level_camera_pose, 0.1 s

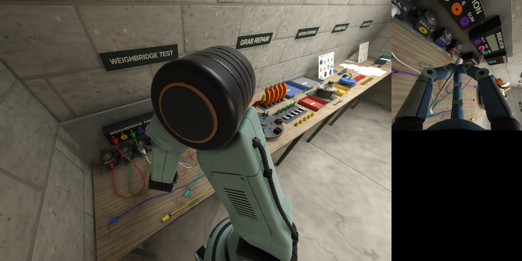R -123 509 426, -6 41 91, 86 -45 26, 2, tips 0 -10 147, 6 3 145, -8 7 147. Base. Camera 1567, 0 69 72, 100 0 0
R469627357494541591586455526002t500500500i500500500m500500500 B500500500

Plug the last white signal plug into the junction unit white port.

R461626358479541589580455540000t500503498i498498499m504495497
